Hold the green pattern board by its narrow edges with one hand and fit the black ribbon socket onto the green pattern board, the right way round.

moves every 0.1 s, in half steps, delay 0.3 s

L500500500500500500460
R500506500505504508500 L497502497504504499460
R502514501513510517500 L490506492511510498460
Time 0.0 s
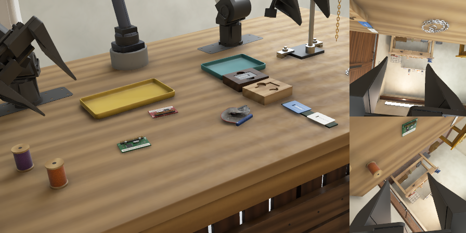C526 R449573421573562471567444548075 L575572506535554424592496539075

R508526503520516533500 L476512478520522497476
R517536506525520548500 L458516463529534496500
R530544507524524562500 L437514445534550495500
R538552505519526575500 L418516434536562496500
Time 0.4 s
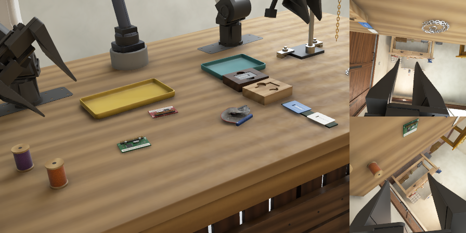C526 R449574421571564471569445547075 L574573505534556424592495538024

R548562509511526581500 L407522428537572497500
R558570510501526584500 L402530424537576497500
R558574510492524580500 L400536423537580497500
R555574512487520572500 L398542424537582497500
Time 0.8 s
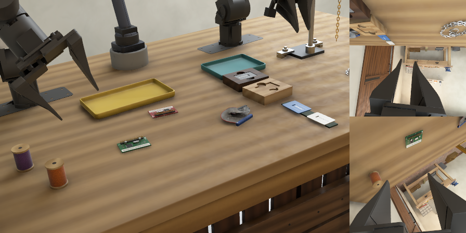C526 R457579423553581476582459541075 L565575496516566426599492514024

R546562508484516556500 L397544426537582497500
R535548504485512541500 L397548433535584498500
R522530499488510528500 L397552437534584500500
R512514496492508516500 L400558440533582502500
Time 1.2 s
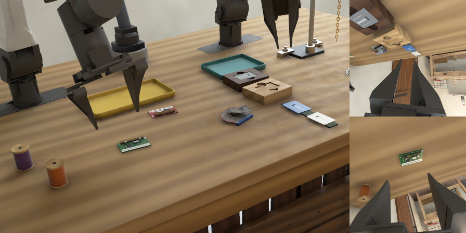C526 R469589427523594474591489540075 L551580483493578438597491477024

L405558444532578501500
R501500492498506506500 L415554448527570501500
L430544458521558501500
L447532466515544501500
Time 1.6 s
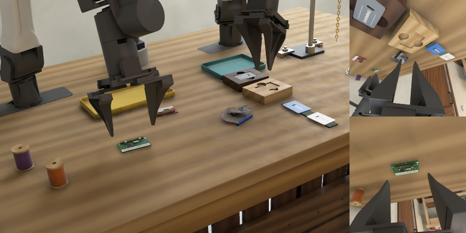C526 R474594429511595469592502539075 L538587471474586456582495443024

R501502496 L465522479510530502500
L478514490
hold
hold
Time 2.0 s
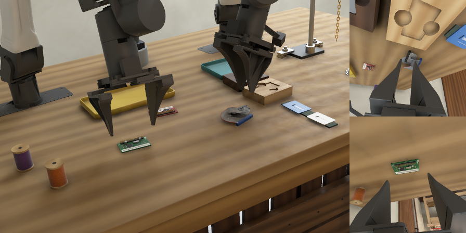C526 R474594429510594469593503538075 L529593462466589470565500424024

R497516490499506504500 L494524498502506505500
R494528483496508501500 L500540494500502506500
R493540478 L503556491499502508500
R496548475492508497500 L502568490499504508500
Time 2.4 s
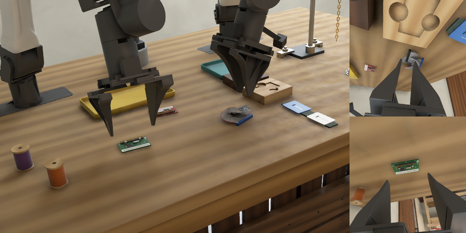C526 R474594429510594469593503538075 L528594461465590473562501422024

R494556476 L501570496502504507500
R490558479496508501500 L503562499
R491550484 L502548501502502505500
R491544488497506501500 L502538501
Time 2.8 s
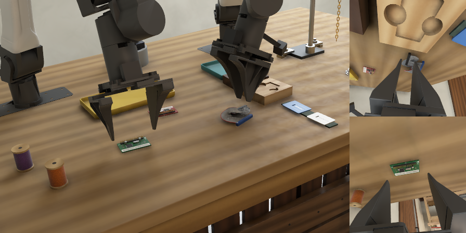C526 R474597427511594467593502536075 L528598460463589473562501421024

R491536490499506504500
R490532492
L501538503
hold
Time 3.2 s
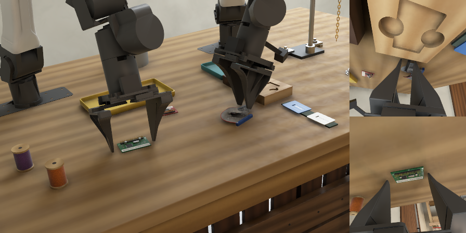C526 R473601426511594467594502535075 L528601460462588473562503421024

hold
R498526493499502502497 L501524503504502499497
R505520493500500500500 L501512503504500499500
R508520495500500500497 L503510503503500499497
L503510503
R508520495501500498497 L503510503503500499497
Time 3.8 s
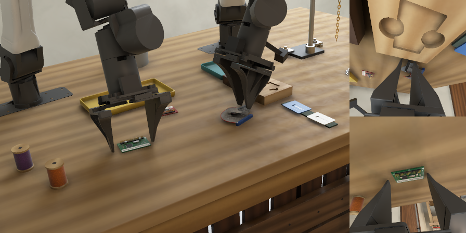C526 R473601426510594467594502535072 L528601460461588473562504421021

hold
R508520495501500498497 L503510503504500499497
hold
R508520495501500498497 L503510503504500499497
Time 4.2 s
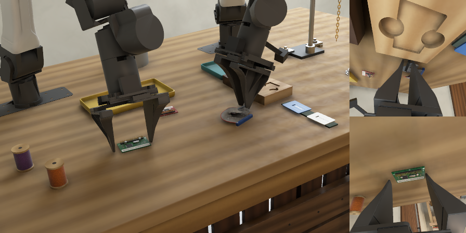C526 R473601426510594466594502535067 L528600460461588473562503422016

hold
R508520495503500499497 L503510503503500499497
hold
R508520496503500499497 L503510503503500499497
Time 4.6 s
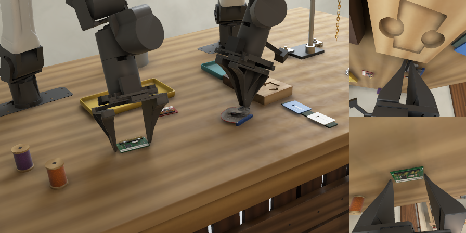C526 R473601426510594466594502535061 L528600460461588473562504422010

hold
R508520496503500499497
L503510503504500499507
R506520496502500501497
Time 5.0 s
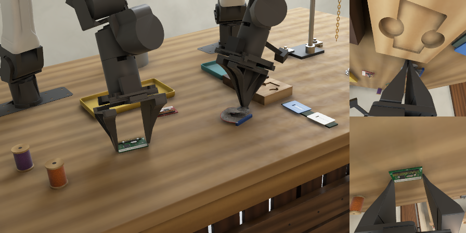C526 R473601426510594466594502535056 L528600460461588473562503422004

hold
hold
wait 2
R504492495499504497493 L499484496501496498504
R499468496497510497500 L497464490499490496500
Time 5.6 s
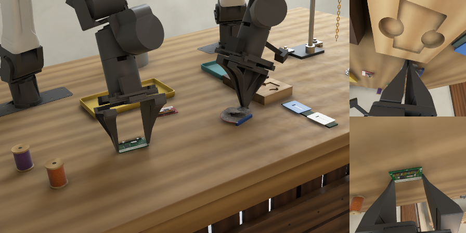C526 R473601426510594466594502535054 L528600460461588473562504422005

R499458502499520497500 L495472490505480493500
R496454511500534500500 L494488487512468491500
R491466518505552504500 L483498483517452489500
R485484524507568509500 L475506476519438488500
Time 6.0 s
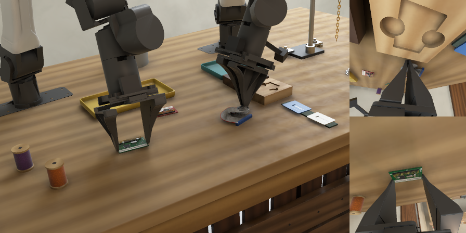C526 R473601426510594466594502534054 L528600460462588473563504422005

R481492529507580509500 L467512467519424490500
R479496535505590510500 L462516458514416490500
R478500537500594511500 L460514453509410493500
R478500537496598511500 L460512445502406494500
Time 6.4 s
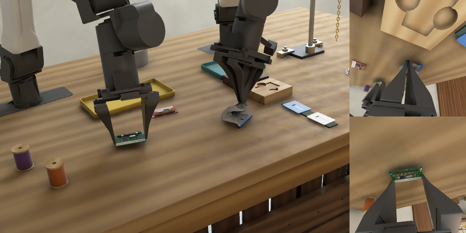C526 R472599428503595468599502516054 L525597457469590470575504434005

R476496538491598512500 L460510441495404496500
R473494539487596512500 L460508441492406499500
R469504540484592515500 L462510441487410502500
R468514541483586517500 L464514446486418503500
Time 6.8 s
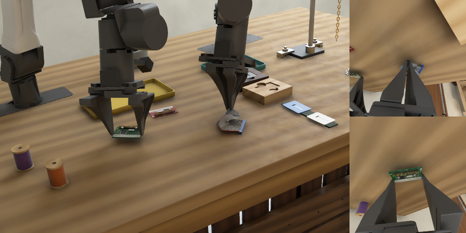C526 R470598434489595472597505477054 L519598451483592466594504465005

R472522537484572515500 L470530466491432501500
R476530530484558513500 L478548484497448501500
R483538517488542510500 L483554494
R489540507491526507500 L490552498
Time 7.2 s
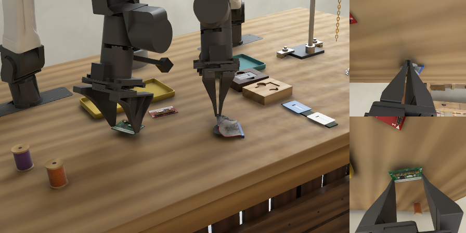C526 R468598439475593474581506442054 L513598446497591459600504501005

R491534501 L494546500503486499500
R492528499 L496548505
hold
R491530501
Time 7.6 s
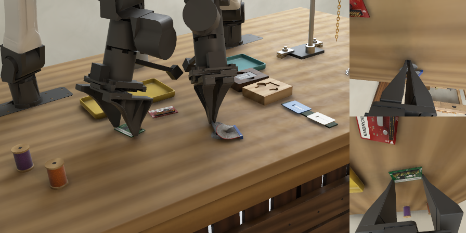C526 R467600441469592475569504428054 L511600444502591458599505516005

hold
hold
hold
hold
hold
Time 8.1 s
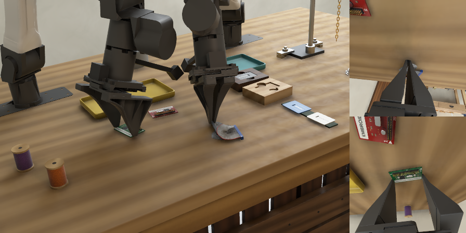C526 R467600441469592475568503427054 L511600444503591458598505518005

R490528503498504506519
R491524501
R495500502497502501500
R495476509502498501500
R493466512509490499500 L498546506505498498500
R491460518522480499500
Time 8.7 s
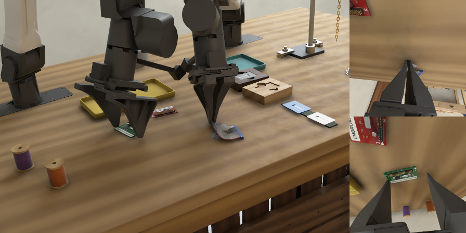C526 R469600440470591472568500426073 L511600444503591458598505518005

R490464522536462500500
R494470521547448500500
R495474515555432496500
R495478513560418494500
R495484513563408491500
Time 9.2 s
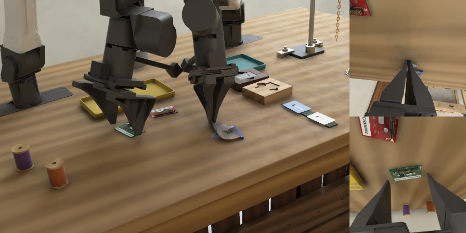C526 R467599441469592476571506430073 L511600444503591458598505518005

R494490511564402487500
R494490511562398482500
R496490511559398477500
R497490509555396471500
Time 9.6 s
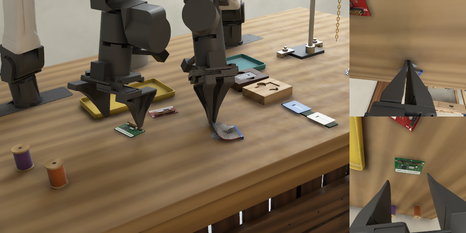C526 R467595441477597488588516455073 L511600444503591458598505518005

R498490510551396465500
R499492508546396461500
R500494506544398456500
R502494505539398452500
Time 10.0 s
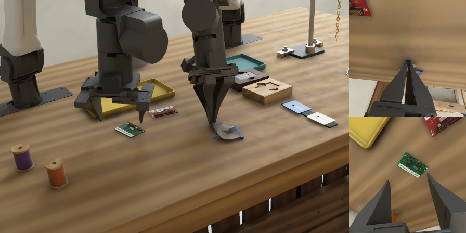C526 R466594441486599504599514499073 L511600444503591458598505518005

R506496502534400447500
R508494503524400441500
R510492502516402433500 L496544505
R512492502511404429500 L493532502
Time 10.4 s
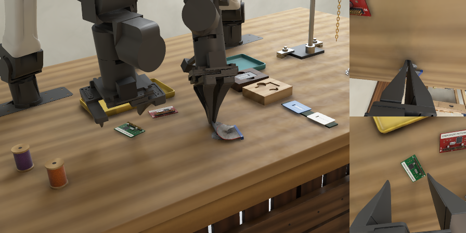C526 R466593441497598518590495543073 L511600444503591458598505518005

R515494501506404426500 L492520499503496499500
R515494501501406422500 L488514498
R518490498494408417500 L484510498503498497500
R523488496489412413500 L475510499
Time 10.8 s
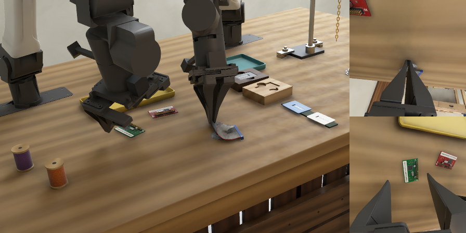C526 R467593441511595530561470574073 L511600444503591458598505518005

R524490494483414411500 L470512500503500497500
R526492493478416409500 L465514502505502498500
R526494493474420408500 L467518503505502498500
R524494492468424407500 L470518495501500498500
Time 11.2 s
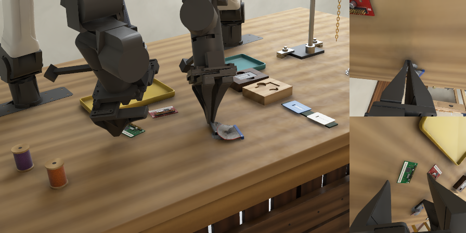C526 R467593442525588540517455588073 L509600444503590457598505518005

R522492491466428407500 L475520493499500497500
R520492492464436412500 L484530503501500498500
R517492494467444422500 L492540510505498498500
R511492498473458439500 L498542512
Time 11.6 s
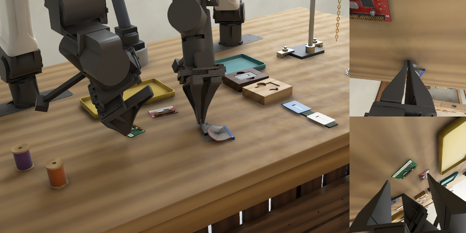C526 R468594443539579547471463588073 L505600444502590457599505516005

R508492501480470455500 L500542513508498496500
R506490500
hold
hold
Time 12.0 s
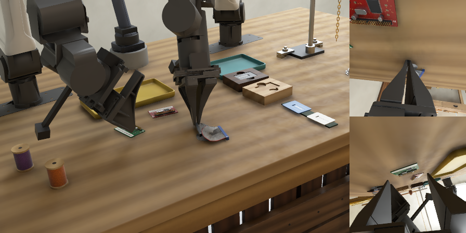C526 R468596443551570551441485580073 L503600444502590457599505515005

hold
R505502498499498491500 L500542513508498496540
R507516498505500493500 L500540513508498496540
R507526498505500493500 L510538514508496495539
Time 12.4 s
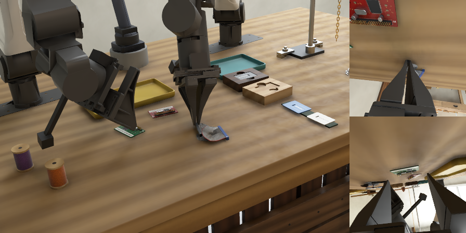C526 R468596443553567552434494575073 L503600444502590457599505515005

R507532498505498493500 L520528516
R507538498505498493500 L533494514508492495500
R504536499503498491500 L530462511506490502500
R502534501503498492500 L532466518516482508500
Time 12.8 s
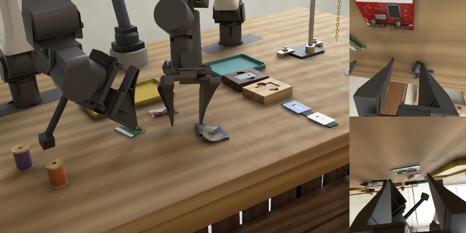C526 R468596443554566553434495575073 L499600443498589454599509513059

R500530500 L532478522526472516500
R502524501504500495500 L520476516530460530500
R501524503 L504480512532450541500
L495492513539442550500
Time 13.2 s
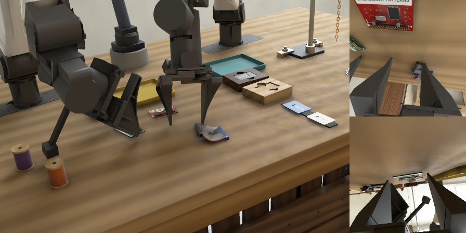C526 R469600443554565554433495574073 L500599444499590457599508515059

L490502516545434557500
L488504515548430560500
L489502513550426561500
L488500509551426559500
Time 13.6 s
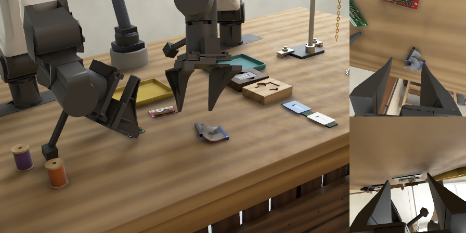C526 R469600443555564554433495574073 L504592442493592462592520533059

L487498502551424559500
L486500497552424557500
L486504497552424555500
L488510498555424554500
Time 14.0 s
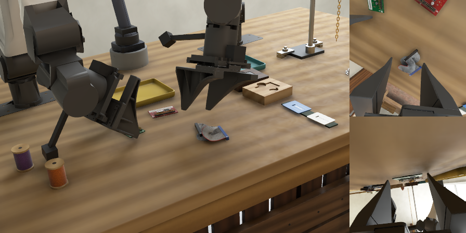C526 R469600443555564554433494574073 L504591442479594473571533563059

L491516497557424555500
L492526493557426553500
L495536492558428551500
L496544494558434547500
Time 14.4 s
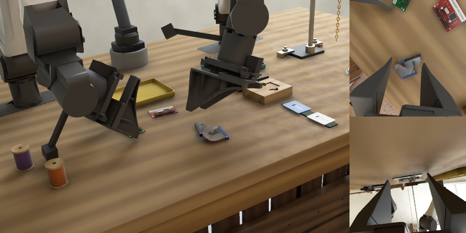C526 R469600443555563554433494574073 L504590440465592481538532587059

L497544497553442541500
L498526493540454531500
L502502490525466524500
L502492488
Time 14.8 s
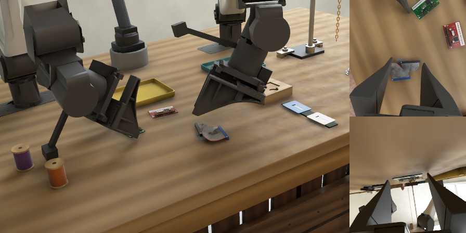C526 R469600443555563554433494574073 L504591439450586487504517598059

hold
L503496492
hold
R499522502501498498497 L502502494502494505500
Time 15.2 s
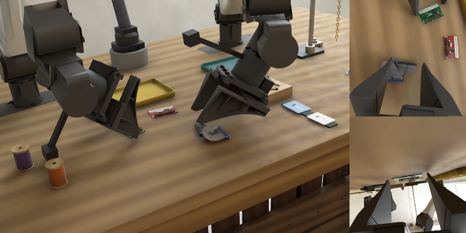C526 R469600443555563554433494574073 L503592439443582490485502599059

R498516499499498502500 L498518499504494506500
R495510496497498503497 L491534501507496505500
R493508495 L484542503509496505500
R494508494497500503497 L480542503509498505500
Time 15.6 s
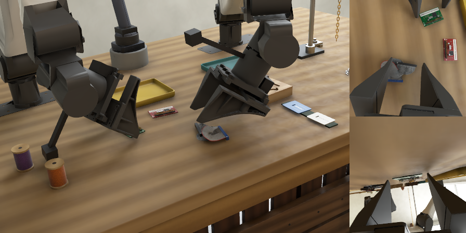C526 R468600443555563554433494574071 L503592438442581490483500599059

L480544501509496505500
R496508494495498502497 L483548505
L483552506
R496508494495498502497 L485552505
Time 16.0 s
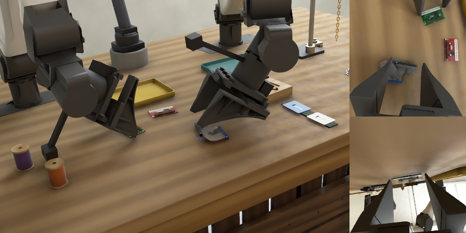C526 R468600443555563555433494574065 L502594439442581491482498598059

L486550503
R496508494495498502497 L486548503507500505500
L487550506
R496508492495498502497 L487550506
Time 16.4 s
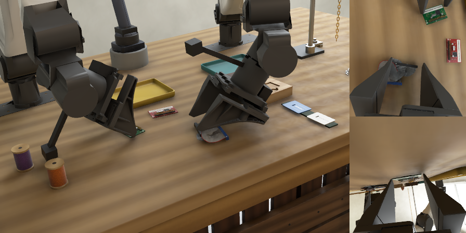C526 R468600443555564555433494574059 L502596439441581491481497598059

L488548509509500503500
L488546510
L488542510509500503500
hold
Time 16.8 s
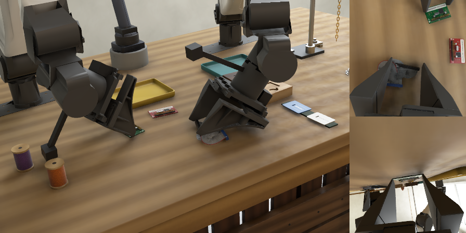C526 R468600444554564555433493574054 L502598438441580491481498598059

hold
hold
hold
R501502492496500499519 L490496505499504502500
